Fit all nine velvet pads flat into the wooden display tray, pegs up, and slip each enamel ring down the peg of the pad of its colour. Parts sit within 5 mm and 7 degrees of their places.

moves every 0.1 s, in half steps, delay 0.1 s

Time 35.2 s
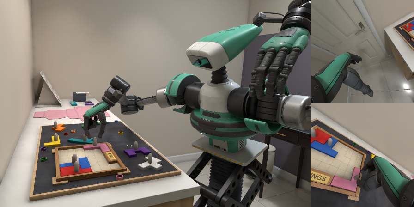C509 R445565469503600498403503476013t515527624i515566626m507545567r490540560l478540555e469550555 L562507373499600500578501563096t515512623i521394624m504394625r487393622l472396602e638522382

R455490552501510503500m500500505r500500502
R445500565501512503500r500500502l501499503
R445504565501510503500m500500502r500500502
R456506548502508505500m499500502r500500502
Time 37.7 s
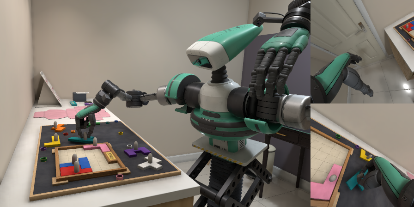C509 R431570484500600500402500479003t515533624i516559626m506544569r490540561l479540556e474544570 L562507373499600500578501563096t515512623i521394624m504394625r487393622l472396602e638522383

R528440467500432500500
R529464465498424499500m500500497r500501497l500501498
R529486465499422497500e499494502
R526496466498422499500
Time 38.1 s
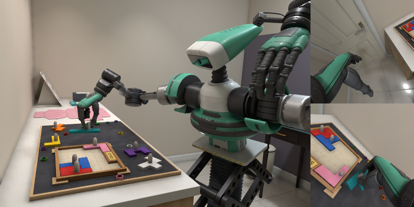C509 R437558478500600500422500438003t515533624i516559626m507544566r491540558l479540553e474542570 L562507373499600500578501563096t515512623i521394624m504394625r487393622l472396602e638522383

R526500466500422500500m500501498r499501499l500501498
R526500466498422499500
R524500465498422499500
R522500466500420500500m500500499r500502499
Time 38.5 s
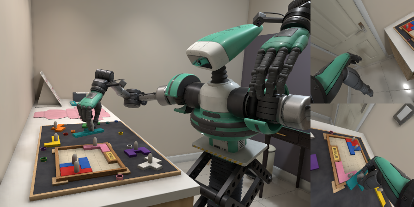C509 R442558470500600500467500406003t515533624i516559626m507545564r490541557l478541551e472543567 L562507373499600500578501563096t515512623i521394624m504394625r487393622l472396602e638522383

R523500464500420500500
R522500461500422500500
R520500461500422500500
R520500461500422500500
